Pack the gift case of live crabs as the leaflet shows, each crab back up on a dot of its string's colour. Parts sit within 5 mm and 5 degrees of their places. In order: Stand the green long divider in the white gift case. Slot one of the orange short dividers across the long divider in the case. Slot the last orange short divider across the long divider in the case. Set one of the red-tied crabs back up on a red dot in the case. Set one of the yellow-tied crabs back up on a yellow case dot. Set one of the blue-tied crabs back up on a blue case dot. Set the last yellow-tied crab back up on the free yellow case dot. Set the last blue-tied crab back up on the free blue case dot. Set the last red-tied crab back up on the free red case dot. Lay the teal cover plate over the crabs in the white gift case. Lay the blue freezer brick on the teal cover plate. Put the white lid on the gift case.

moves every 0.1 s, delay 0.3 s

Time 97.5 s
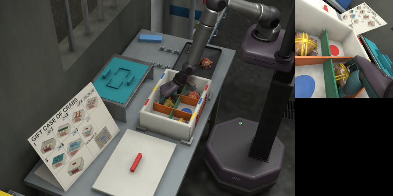C543 R530844609495599509409500459058t515497625i515595627m506545563r490543556l478542551e584711643

Rt500499500i500502499
hold
R502499501
hold
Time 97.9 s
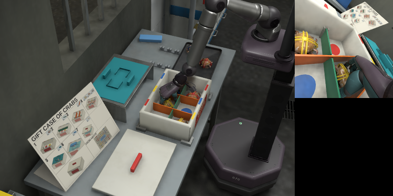C543 R530845609495599509409499459061t515494624i515595627m506545563r490543556l478542551e583713643

Ri500503500
Ri500503499
Rt500502501i500503499
R501498500i500501500
hold
R501497500
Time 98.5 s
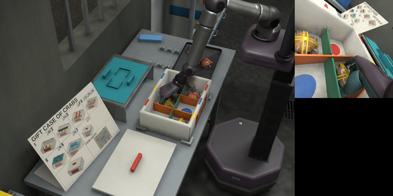C543 R530846610495599509409499459062t515494625i515598626m506545563r490543556l478542551e583713643

R501496501
R501491501i500498500
R501483501
R501470501i500499500
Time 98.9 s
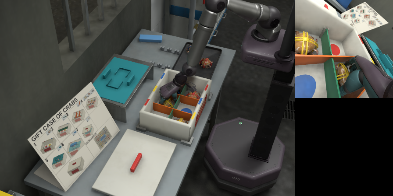C543 R530845609495599509409499459062t515495625i515599626m506545563r490543556l478542551e583713643

R501459500t500497499i500502500m500499504r500499502l500499502
R502451500t500496499i500504499m500498507r500500504l501497503
R502449501i500504499m500498507r500499504l501498505
R503452505500498500500m500500506r500498507l500499503
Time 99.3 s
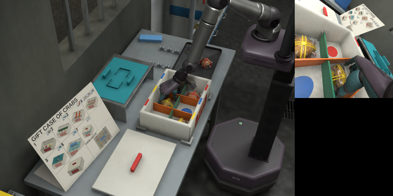C543 R530838610495599509409499459061t515495625i515597626m506545563r490543556l478542551e586709643

R505457510500496500500t500499500i500504499m500500505l500500502
R510466526500492499500l500500502
R516475542500489499500r500500502
R519484555500486500500l501500502
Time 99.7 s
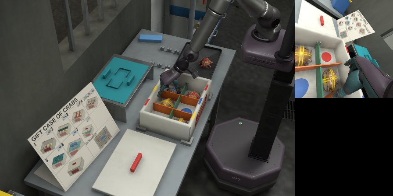C543 R530821610495599509409499458065t515492624i515599626m506543571r490541563l478539556e595695641

R522489559500485500500r500500501l501500502
R522493560500483500500
R524496560500482500500l500500502
R523498562500482500500l500500501
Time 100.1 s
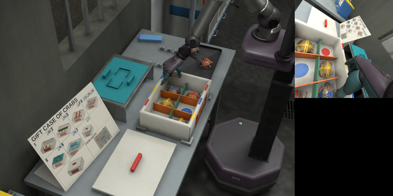C543 R535813625494599509416500446067t515491624i515602625m506543574r490540566l479539558e598686661

R523500563499482500500
R523501564499481500500
R524503564499480500500
R524504564500480500500
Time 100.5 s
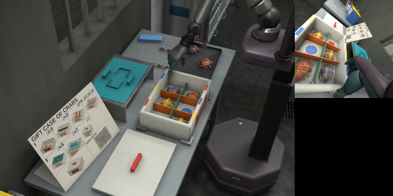C543 R543812646492599508430500429067t515491624i515602625m506543574r490540566l478539560e602687694

R523505564500480500500e547533563
R523506564500480500500
R523507564500480500500
R523508563500480500500
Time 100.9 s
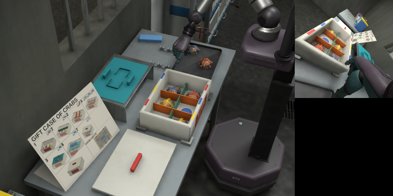C543 R552813668491599505449500414067t515491624i515602625m506543574r490540566l479539560e616697725

R523509562500481499500
R523510561500481499500
R523511561500481499500
R523513561500481500500
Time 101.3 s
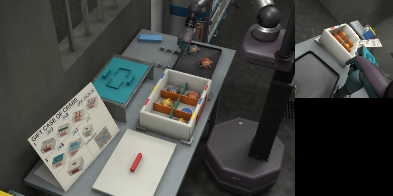C543 R560815691489599503472499404067t515491624i515602625m506543574r490540566l479539560e633709742

R523514561500482499500
R523516560501482499500
R522518558501483499500
R520521553501485500500
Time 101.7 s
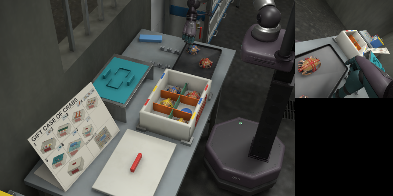C543 R568820712489599499495499400067t515491624i515602625m506543574r490540566l479539560e643718749

R518522546500487500500
R513520533501490500500
R508517519501493499500
R504511508
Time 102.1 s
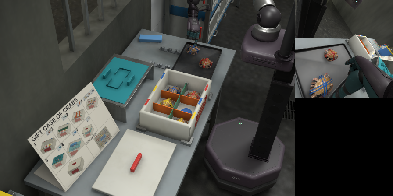C543 R575826733489599497515499401067t515491624i515602625m506543574r490540566l479539560e646726752

R501505502
hold
hold
hold
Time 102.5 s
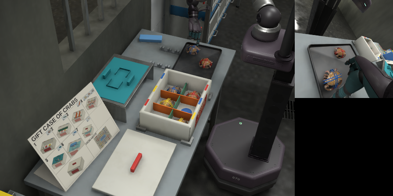C543 R578832740490599497523499403067t515491624i515602625m506543574r490540566l479539560e645732753

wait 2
R501500499
hold
R500501498
hold
R500500498
hold
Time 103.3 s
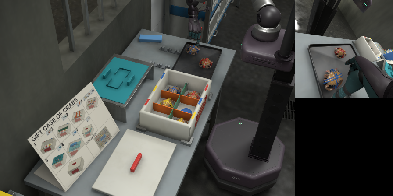C543 R578832740490599497523499403067t515491624i515602625m506543574r490540566l479539560e645732753

hold
R500505497500501501500
R500512496
R500521495500502501500
R500527496501502500500
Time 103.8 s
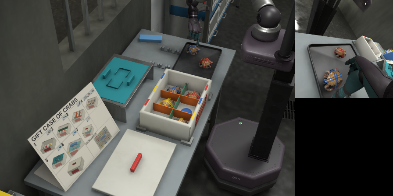C543 R578833740490599497523500403067t515491624i515602625m506543574r490540566l479539560e644732753

R500530497
R500529498
R500523499
R501516499
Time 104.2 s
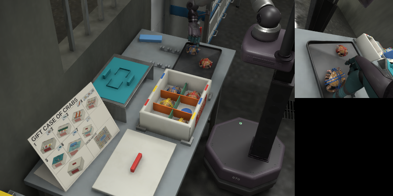C543 R578840738490599498521500402067t515491624i515602625m506543574r490540566l479539560e643736754

R501509500
R501505499
hold
hold
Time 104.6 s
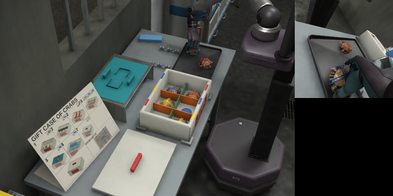C543 R577848738490599498521500402067t515491624i515602625m506543574r490540566l479539560e641742754

hold
hold
hold
R500499500
R500498500
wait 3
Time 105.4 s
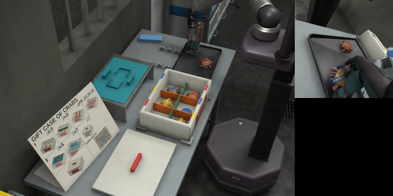C543 R577849738490599498521500402067t515491624i515602625m506543574r490540566l479539560e641743754

Rt500507500i500494500
Rt500513500i500488500
Rt500512500i500488500
Rt500501501i500499501
Rt500504502i501494503m500500499r500500498l500500499
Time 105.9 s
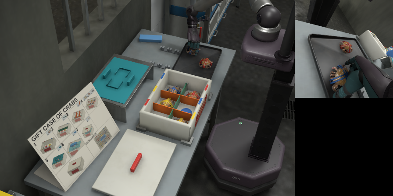C543 R577849739490599498521500402065t515492624i515601625m506543574r490540566l479539560e641743754

Rt500507502i501491503m500500497r500500497l501500497
R501498499
R501493499i500492501m500500497r500500497l501501497
R501486498500501500500m500500497r500500497l501501497e506495501
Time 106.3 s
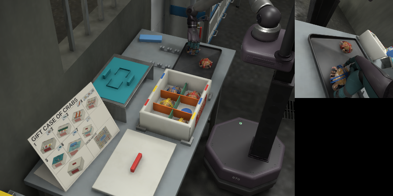C543 R577849739490599498521500402059t515496625i515597626m506543574r490540566l478539559e641743754

R500476494500505500500m500500497e511487501
R499469488500511500500m500500497r500500497l500500498e516477500
R497464475500518500500m500500497l500500498
R495464462500524501500
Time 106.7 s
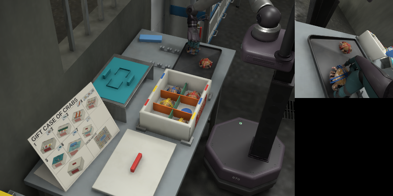C543 R577847738490599498520500402057t515497625i515595626m506543570r490540562l479540556e642741754

R493467452500529501500m500500497r500501497l500501498
R493471447500531500500
R493475445499532500500
R492478445499532500500m500501498r500501499l500501499
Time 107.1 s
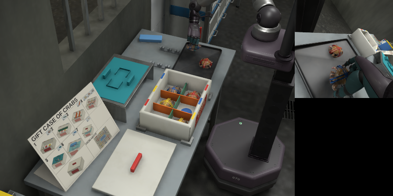C543 R576836731489599500501500400057t515497625i515595626m506543566r490540559l479540553e648732754

R492480446499532501500
R492482447500532501500
R493484448500532501500m500501500r499502499
R493485448500532501500
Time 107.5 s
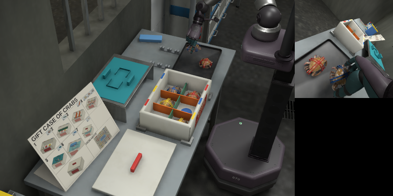C543 R573827713491599504463501407057t515497625i515595626m506543564r490541557l478541552e651718750

R493486449500532500500
R493487450500532500500
R493487451500532501500
R493488451500532501500e449472435
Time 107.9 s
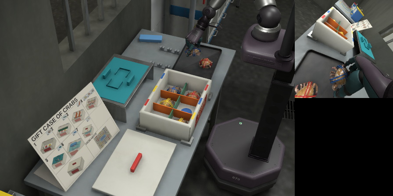C543 R570821694493599508430500428058t515497625i515595626m506545563r490543556l478542551e640702740

R493488451500532501500
R493489452501532500500
R493490452501532500500
R493491451501532500500e469495435
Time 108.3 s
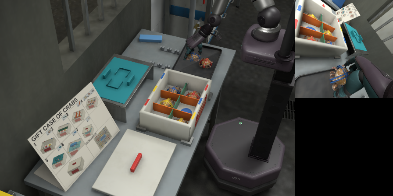C543 R567817676496599509408500461058t515497625i515595626m506545563r490543556l478542551e621688719

R493491450500532500500
R494492449500532500500
R495493449500532500500
R495494448500531499500
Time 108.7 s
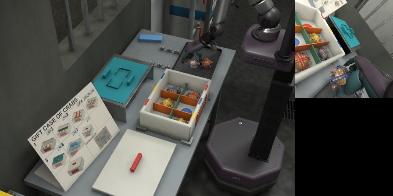C543 R564813659500599511400500500058t515497625i515595626m506545563r490543556l478542551e607683694

R495494448500532499500
R494495447500532499500
R494496445500532500500
R493498444500532500500
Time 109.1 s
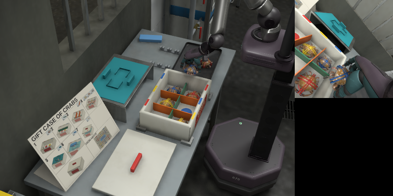C543 R561811641503599510407499538058t515497625i515595626m506545563r490543556l478542551e598687677

R494500442500531500500
R494503443500530500500
R494507449500526500500
R495511458500522500500
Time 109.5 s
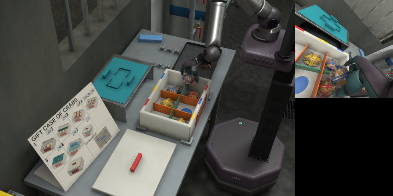C543 R558810621507599508429500571058t515497625i515595626m506545563r490543556l478542551e590696661

R497513473500516500500
R498512485499510500500
R499508495499505500500
R500503499
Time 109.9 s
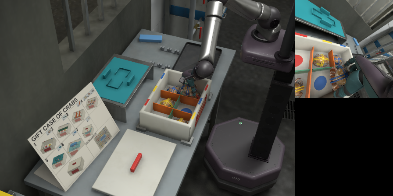C543 R556812602510599505457500590058t515497625i515595626m506545563r490543556l478542551e585709645

hold
hold
hold
hold
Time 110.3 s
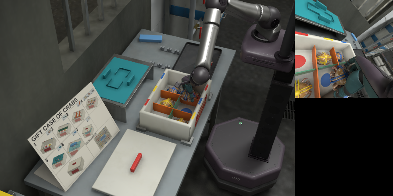C543 R555816598511599504465500594058t515497625i515595626m506545563r490543556l478542551e584714641

hold
hold
hold
R502498502
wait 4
R501507501
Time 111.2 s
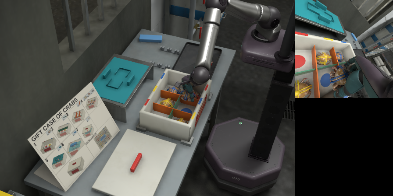C543 R555815599511599504465500594058t515497625i515595626m506545563r490543556l478542551e584714641

R501516501500499501500
R502528501
R502536501500498501500
R502543501
R501544501
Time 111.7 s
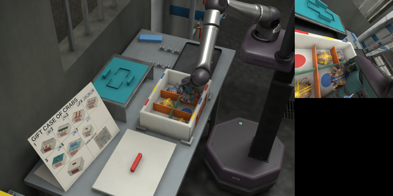C543 R555819599510599504465500594058t515497625i515595626m506545563r490543556l478542551e583715641

R501542501
R501536501
R501527501
R501518501
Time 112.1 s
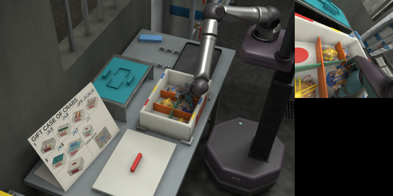C543 R555834599510599504463500593058t515497625i515595626m506545563r490543556l478542551e581724637

R501510501
R502506501t499505501i500495501
R502503500t500502500i500498500
Rt500499500i500501500
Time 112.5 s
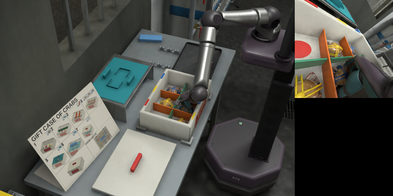C543 R555844599510599504463500593058t515497625i515595626m506545563r490543556l478542551e580732635

R501501500t500497500i500503500
Rt500497500
hold
hold
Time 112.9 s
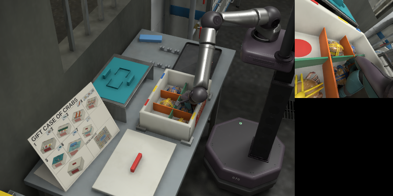C543 R555845599510599504463500593060t515496625i515597626m506545563r490543556l478542551e580733634

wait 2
R502498501
hold
R501496501
R501491500
R501482500
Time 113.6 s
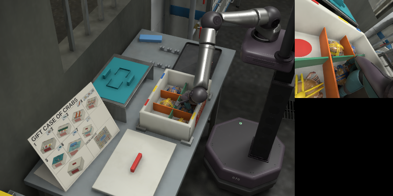C543 R555845599510599504463500593064t515493625i515599626m506545563r490543556l478542551e580734634

R501469501t500499500i500501500m500499503r500498502l500499502
R501458501t500498499i500503499m500500506r500499504l500499503
R501451501m500500506r500498507l501498506
R502449501t500499500i500503499m500500506
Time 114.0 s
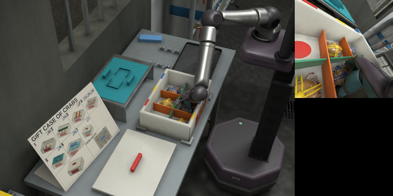C543 R555842599510599504463500593063t515494625i515599626m506545563r490543556l478542551e580732635

R503453505500502500500t500499500i500503499m500499505r500500504l500500503
R505460512500505500500m500499505r500500502l500500502
R511469526500510500500r500500502l500500502
R516476541500515500500l501499502
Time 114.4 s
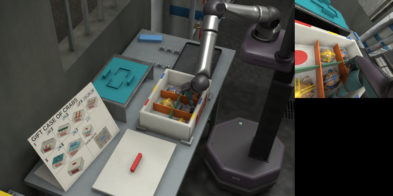C543 R555825599509599504463500593065t515492624i515599626m506544570r490541563l479539557e581721639

R520483554500519500500r500500502
R522488561500521500500i500503499
R524492563501523500500r500499501
R524494563501524499500
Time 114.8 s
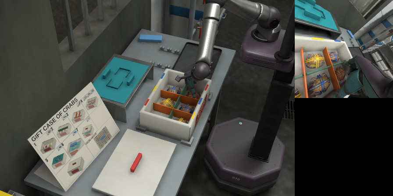C543 R559814609510600502476500597066t515491624i515599626m506544574r490541565l478539559e583710647

R524496563500526499500
R524497564500526499500
R525499564500527500500
R525501564500527500500
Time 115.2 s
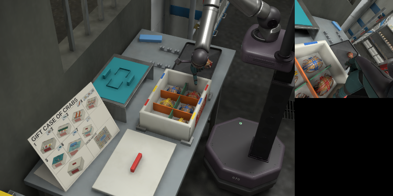C543 R567811631510600500504500600066t515491624i515599626m506544574r490540566l479539559e585702662

R524503564500527500500
R524505564501527499500
R524507563501527499500e518490536
R524509563500526500500
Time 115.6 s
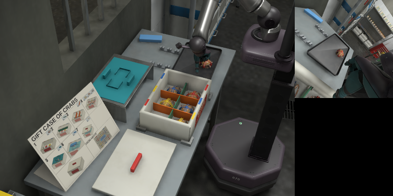C543 R575812654509600496537500593066t515491624i515599626m506544574r490540566l479539559e591695678

R524511563500525500500
R524515562500525500500
R523520560500524500500
R522525556500523500500
